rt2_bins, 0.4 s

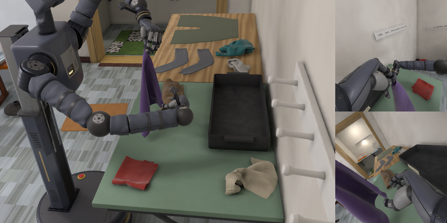R 557 -52 192, -75 53 -40, 58 81 0, 41, tips 15 19 124, 21 75 125, 4 75 125, -13 75 121, -27 77 109. L 477 -19 422, -7 -52 -85, -79 55 -28, 0, tips 14 -45 124, 23 -52 126, 7 -52 126, -13 -47 122, -27 -49 110. Base. Camera 801 -1345 1019, -16 82 -55, 99 15 -6

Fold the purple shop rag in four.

0 119 128 125 126 124 88 146 128 128 128 128 128 128 128 128 128 128 128 128 128 128 128 128 128 128 128 128 128 255 128 128 128 128 128 128 128 128 128 128 128 128 128 128 128 128 128 128
